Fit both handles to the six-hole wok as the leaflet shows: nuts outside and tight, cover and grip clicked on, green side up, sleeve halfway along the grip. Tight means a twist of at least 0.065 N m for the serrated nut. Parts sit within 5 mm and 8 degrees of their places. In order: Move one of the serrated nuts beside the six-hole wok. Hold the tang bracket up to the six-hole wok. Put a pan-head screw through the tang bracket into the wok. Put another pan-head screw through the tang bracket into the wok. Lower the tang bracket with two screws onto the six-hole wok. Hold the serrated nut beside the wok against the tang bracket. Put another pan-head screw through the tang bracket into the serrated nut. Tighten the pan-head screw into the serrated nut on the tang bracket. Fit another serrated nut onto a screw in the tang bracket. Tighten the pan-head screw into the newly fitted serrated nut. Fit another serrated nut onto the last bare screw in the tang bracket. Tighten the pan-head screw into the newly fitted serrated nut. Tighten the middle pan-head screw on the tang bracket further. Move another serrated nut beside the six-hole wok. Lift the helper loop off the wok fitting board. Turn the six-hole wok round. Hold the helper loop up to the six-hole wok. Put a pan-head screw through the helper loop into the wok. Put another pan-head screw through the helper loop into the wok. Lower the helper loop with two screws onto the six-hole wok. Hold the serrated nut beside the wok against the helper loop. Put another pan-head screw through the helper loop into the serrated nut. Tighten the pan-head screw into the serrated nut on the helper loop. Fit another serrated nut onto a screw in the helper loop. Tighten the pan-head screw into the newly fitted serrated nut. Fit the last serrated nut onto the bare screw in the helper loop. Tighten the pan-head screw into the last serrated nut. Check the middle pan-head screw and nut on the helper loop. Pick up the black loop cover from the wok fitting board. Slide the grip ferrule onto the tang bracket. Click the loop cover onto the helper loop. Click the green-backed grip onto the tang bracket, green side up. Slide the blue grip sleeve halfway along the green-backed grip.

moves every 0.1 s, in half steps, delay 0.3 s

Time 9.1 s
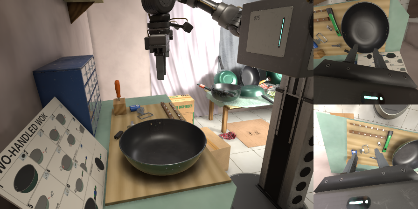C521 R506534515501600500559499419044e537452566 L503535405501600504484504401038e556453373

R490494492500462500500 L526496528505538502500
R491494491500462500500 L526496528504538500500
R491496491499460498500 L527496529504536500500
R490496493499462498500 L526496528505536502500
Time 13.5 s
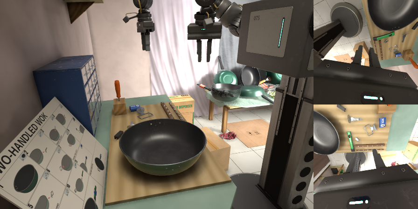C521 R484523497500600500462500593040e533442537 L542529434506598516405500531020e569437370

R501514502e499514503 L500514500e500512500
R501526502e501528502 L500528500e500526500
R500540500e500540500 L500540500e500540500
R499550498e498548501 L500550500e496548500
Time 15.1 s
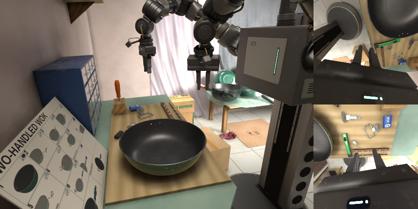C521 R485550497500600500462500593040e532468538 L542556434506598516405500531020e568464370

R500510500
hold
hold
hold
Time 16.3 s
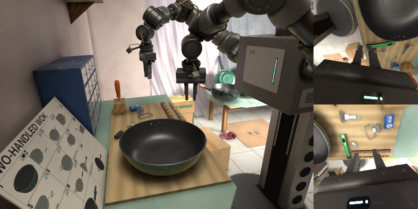C521 R484558497500600500462500593040e533476537 L529570443503598519401500517020e561478377

L408546558508472503500e465558567
L407546556507472501500e468562570
L411544555507472501500
L428534544507476501500
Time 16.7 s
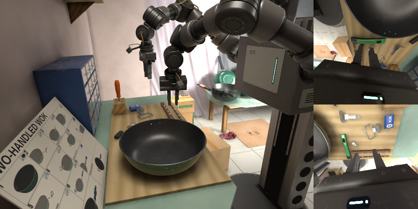C521 R485557497500600500462500593040e533476537 L513578453499597523400500499020e552489389

L451524532505484502500
L474512514503490501500
L491504504501496502500
L498500501
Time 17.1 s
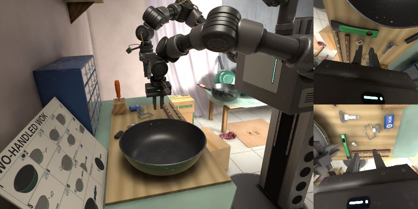C521 R484558497500600500462500593040e533476537 L495587464495596527402501479020e547502404

hold
hold
hold
B500500499
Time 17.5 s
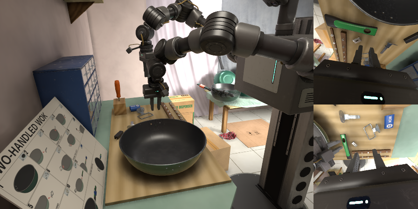C521 R485557497500600500462500593040e533476537 L493589466494596527403500477020e546505407

B500500492
B500500480
R502500504 B500500466
L501500506 B500500452
B500500441
R502498504 B500500433
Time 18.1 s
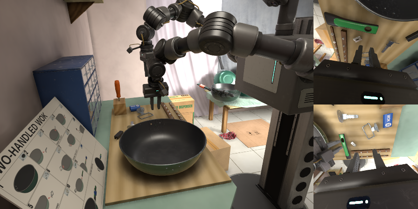C521 R485557500500600500465500594040e534476540 L493589469494596528402500479020e545505409

B500500428
B500500424
B500500424
R501500502 B500500429
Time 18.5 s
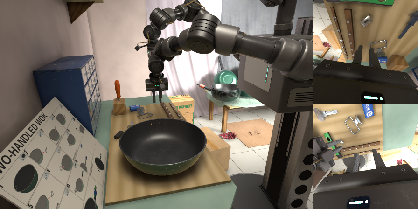C521 R492558522500600500478500598040e549476556 L495589490498596528400500493020e537505425

B500500434
B500500443
B500500455
R498500496 B500500467
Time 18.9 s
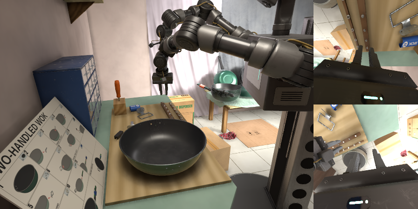C521 R511558557500600500503500600040e571476574 L506589524505596528402500518020e532505449

B500500482
R497500495 L498500496
R497498495 L497500495
hold
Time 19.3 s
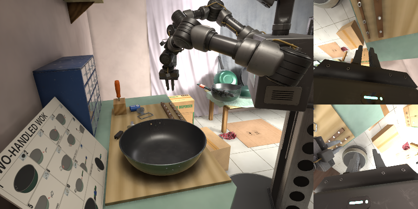C521 R526558574500600500517500599040e588476583 L516589542509596527405500531020e531505464

hold
hold
L501528502500500500514
L501554502
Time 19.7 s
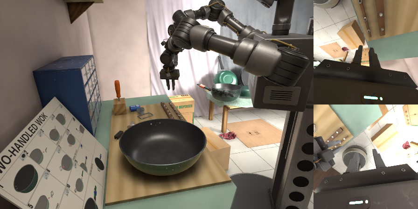C521 R527557574500600500518500598040e589476583 L517589543509596527405500532020e530505465

L499570503
L499564503
L501542502
hold
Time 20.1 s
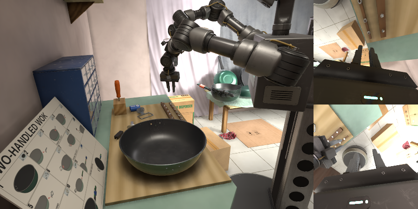C521 R527557574500600500518500598040e589476583 L517592543509596527405500532021e530508466

L500500500
hold
hold
L497528499500502500500
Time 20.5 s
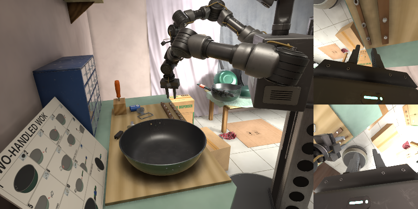C521 R527557574500600500518500598040e589476583 L517603544509596527405500532034e529515467

L495554498
L497558497
L497544497
L499528498
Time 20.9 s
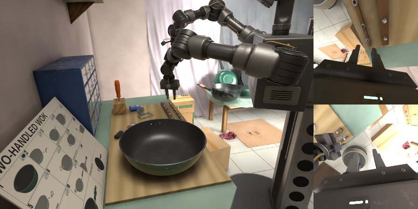C521 R527557574500600500518500598040e589476583 L517604544509596527405500533034e529516467

L500516500
hold
hold
hold
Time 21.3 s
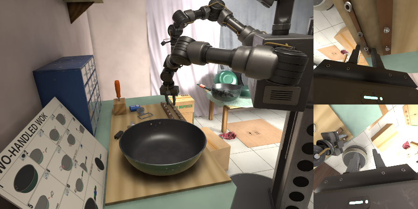C521 R527557574500600500518500598040e589476583 L516614543509596527406500533034e528523468

L501500497
L500490496
L500486496
L501484497
hold
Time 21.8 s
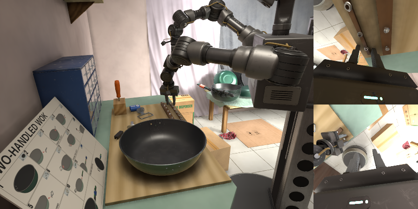C521 R527557574500600500518500598040e589476583 L516614543509596527406500533034e528523468

hold
hold
L498500501500500500486
hold
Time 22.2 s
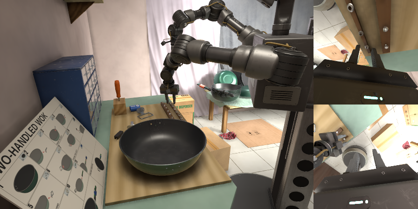C521 R527557574500600500518500598040e589476583 L516611543509596527406500533034e528521467

hold
hold
hold
hold
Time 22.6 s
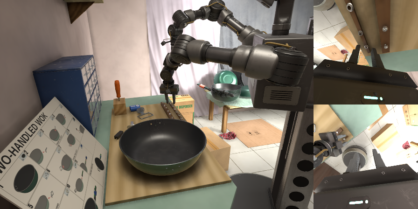C521 R527557574500600500518500598040e589476583 L516611543509596527406500533027e528521467

hold
hold
hold
L501498497
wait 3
L500500500500500500480
hold
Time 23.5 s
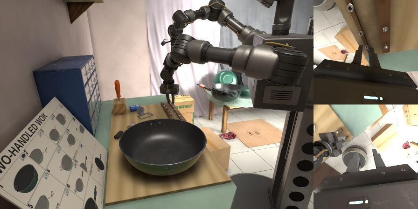C521 R527557574500600500518500598040e589476583 L516611543509596527406500533020e528521467

hold
hold
hold
hold
L500484500
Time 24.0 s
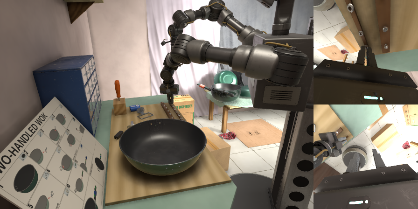C521 R527557574500600500518500598040e589476583 L516611543509596527406500533007e528521467

L500458500
L500430500
L500414500
L499404498
L500404500
